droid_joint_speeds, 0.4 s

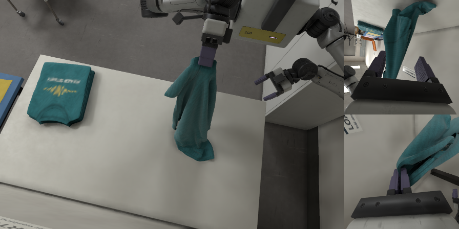R joints 122 46 -71 96 78 -97 -43, 539 -269 632, 76 0 -65, -65 0 -76, 3. L joints 82 41 -74 139 55 -58 47, 409 12 324, 45 -71 -54, 85 53 0, 70. Torso joints 305. Base. Camera 893 -305 1138, -34 -4 -94, -21 98 3

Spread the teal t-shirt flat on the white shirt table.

[0.00, 0.00, 0.00, 0.00, 0.00, 0.00, 0.00, 1.00, 0.00, 0.00, 0.00, 0.00, 0.00, 0.00, 0.00, 0.25, 0.000, 0.000, 0.000, 0.000]
